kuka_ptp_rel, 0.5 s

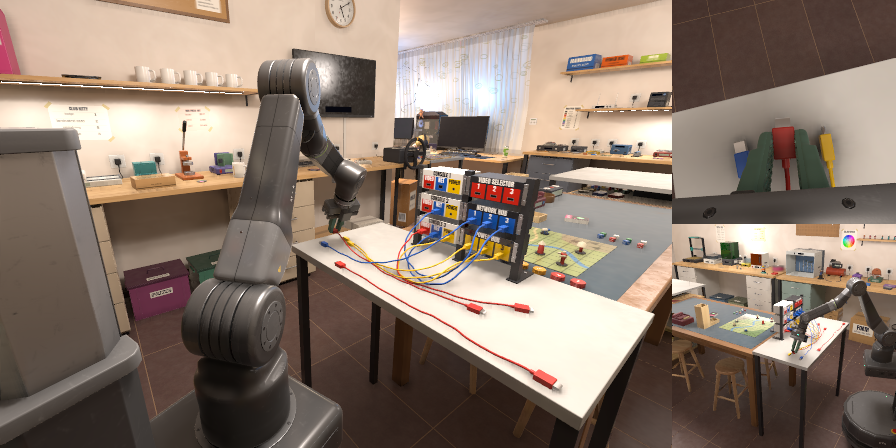R joints -21 42 71 27 47 -57, 651 239 53, 23 44 -87, 89 -46 0, 19. Torso joints 330. Base. Camera -196 -368 399, 78 55 -30, 58 -82 0

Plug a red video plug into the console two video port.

PTP_REL {A1 5.09, A2 -7.46, A3 3.90, A4 -16.52, A5 -4.79, A6 36.93}
GRIP(0.0)
